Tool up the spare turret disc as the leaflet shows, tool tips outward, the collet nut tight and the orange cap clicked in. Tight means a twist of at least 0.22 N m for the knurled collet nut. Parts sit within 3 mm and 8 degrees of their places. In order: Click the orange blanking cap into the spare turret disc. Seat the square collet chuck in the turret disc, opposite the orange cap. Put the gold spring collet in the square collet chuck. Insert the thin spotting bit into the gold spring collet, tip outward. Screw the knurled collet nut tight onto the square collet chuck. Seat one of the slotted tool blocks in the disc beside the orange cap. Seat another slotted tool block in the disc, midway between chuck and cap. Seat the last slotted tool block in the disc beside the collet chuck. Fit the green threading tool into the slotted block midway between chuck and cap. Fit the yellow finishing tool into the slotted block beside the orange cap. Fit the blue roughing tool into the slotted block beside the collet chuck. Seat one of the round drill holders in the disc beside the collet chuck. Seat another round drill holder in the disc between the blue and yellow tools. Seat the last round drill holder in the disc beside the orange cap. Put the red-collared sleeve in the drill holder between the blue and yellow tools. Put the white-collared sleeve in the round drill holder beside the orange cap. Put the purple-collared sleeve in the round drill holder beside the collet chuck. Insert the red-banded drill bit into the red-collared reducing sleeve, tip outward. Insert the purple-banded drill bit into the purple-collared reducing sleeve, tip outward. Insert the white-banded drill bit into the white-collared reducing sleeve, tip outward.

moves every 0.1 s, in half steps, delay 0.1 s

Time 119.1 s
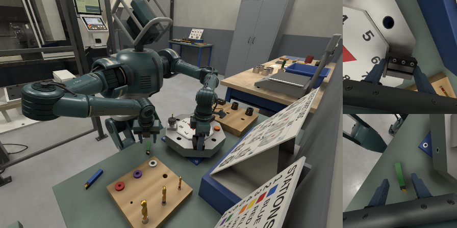C531 R478627392499598522600499507052e418551341 L535614380500600500500500400063e552563453

L500500500498500499514
hold
hold
hold
L498490499
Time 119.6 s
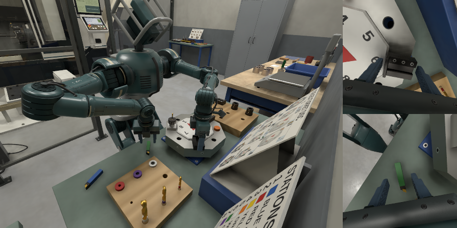C531 R478627392499598522600499507052e418551341 L535614380501600499500499400077e552563453

L500470500
L502450504
L509442515500502500500e511462512
L520450539502508501500e531468532
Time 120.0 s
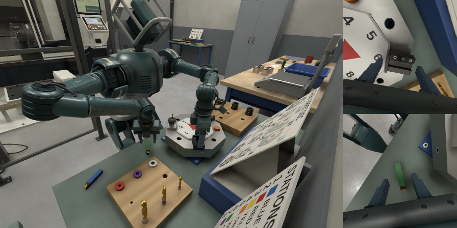C531 R477627392499598522600500507052e418551341 L535608380501600500500500400077e552560453

L537470573502514501500
L549490598500518500500
L557504612500520500500
L557508615502522501500
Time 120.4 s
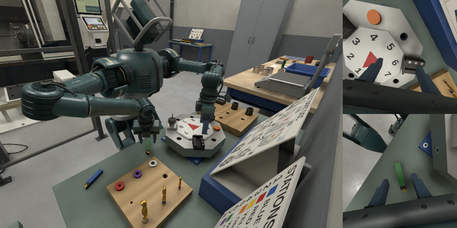C531 R478627392499598522600499507052e418550341 L542601394501600499491499400077e563557466

L558512616502522501500e551506615
L558512616502522501500e540506616
L560510617503522500500e531510625
L560510617503522500500e519512623
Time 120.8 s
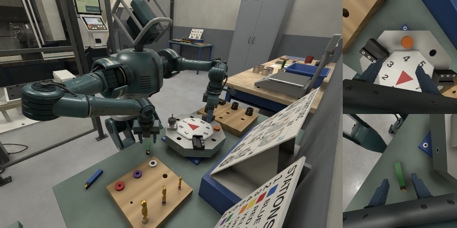C531 R478628392499598522600499507052e418551341 L554603419501600499475499403077e574559491

L558512616502522501500e509510627
L557512617502522501500e497508628
L557510617502522501500
L558510616500522500500
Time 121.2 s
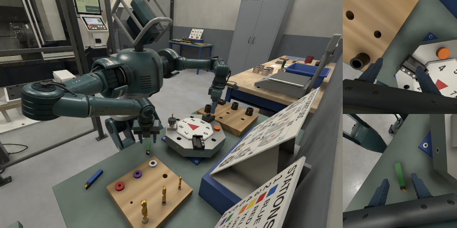C531 R478628392499598522600499507052e418551341 L566605444500600499460499409077e575561518

L558510616501522498500
L560510617503522500500
L558510616502522501500
L558510616502522501500
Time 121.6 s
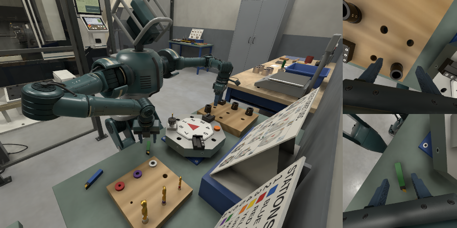C531 R477627392499598522600499507052e418551341 L578607470500600499445499417077e568562544

L558510613501522498500
L554510605501518498500
L546512590501514498500
L533514567503510500500
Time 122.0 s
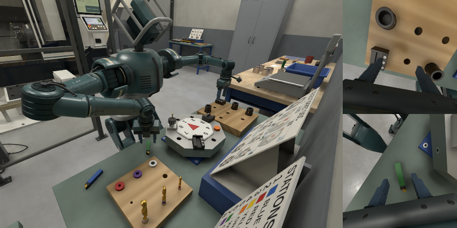C531 R478627392499598522600499507052e418551341 L590610494500600499433499426077e556562561

L522514543500506500500
L513512523500502500500
L506510512
L502508504
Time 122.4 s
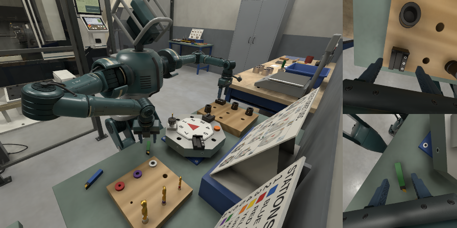C531 R478627392499598522600499507052e418551341 L595612505500600499429499429077e551561566

hold
hold
hold
L500516497500500500483
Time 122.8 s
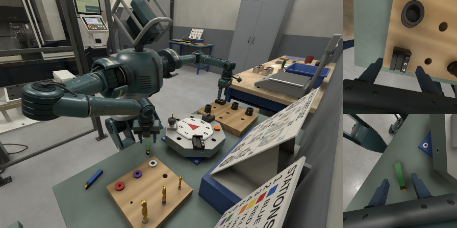C531 R478627392499598522600499507052e418551341 L595613505500600499429499429077e551561566

L500532497
L500542500
L500542500
L500534500
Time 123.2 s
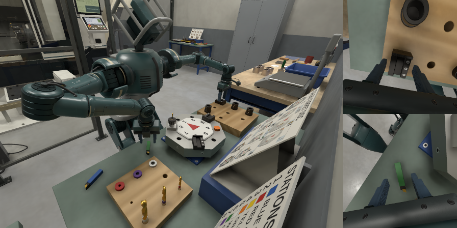C531 R478627392499598522600499507052e418551341 L595620505500600499429499429060e551562566

L500524500
L500514500500500497500
L500508500
L499504502500500500500
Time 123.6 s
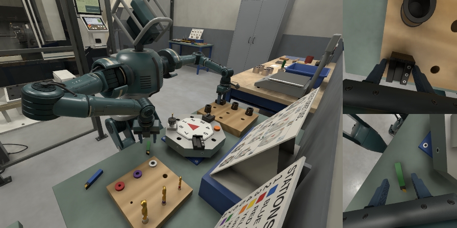C531 R478627392499598522600499507052e418551341 L595625505501600499429500429060e551562566

hold
L500500500
hold
L501498498500500500460
L500498500500500500460
L500500500500500500460
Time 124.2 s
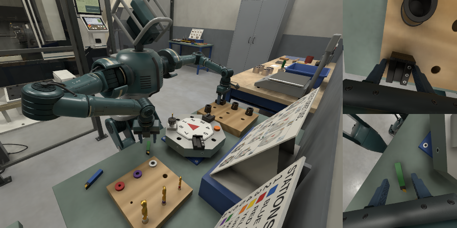C531 R478627392499598522600499507052e418551341 L595625505501600499429500429060e551562566

L500500500500500500460
L500500500500500500490
L500500500500500500490
L500498500500500500490
L500480500
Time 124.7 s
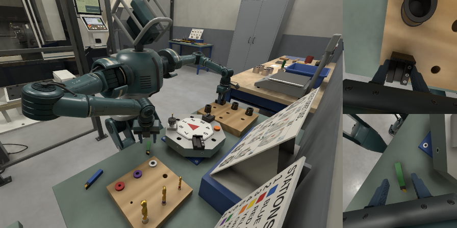C531 R478627392499598522600499507052e418551341 L595625505501600499429500429046e551562566

L501458498
L501438498
L498426496
L492420481
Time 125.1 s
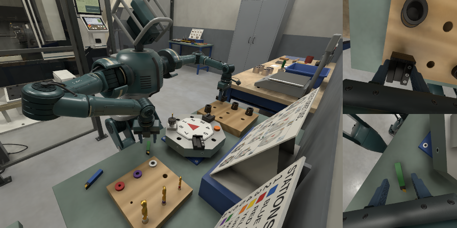C531 R478627392499598522600500507052e418551341 L595616505500600499429500429046e551562566

L482422462
L462436432e533494468
Re502496501 L446452408e544492451
L433470398e549492439
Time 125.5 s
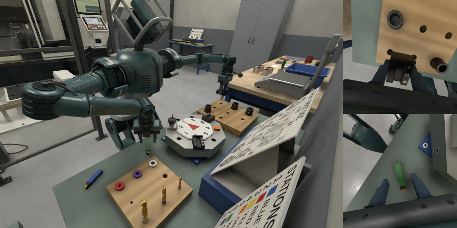C531 R478627392499598522600500507052e418550341 L589602494500600499429500429046e555561562

L426484397
L419494399
L415498404
L410498408
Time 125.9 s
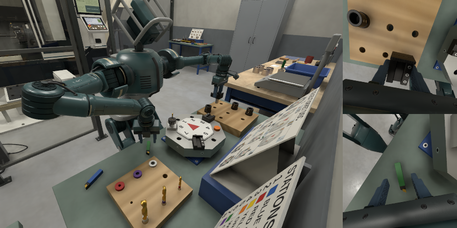C531 R478627392499598522600500507052e419550341 L574599472501600500429501429046e566560548

L406498412e535490405
L401500419
L397498423
L394498428
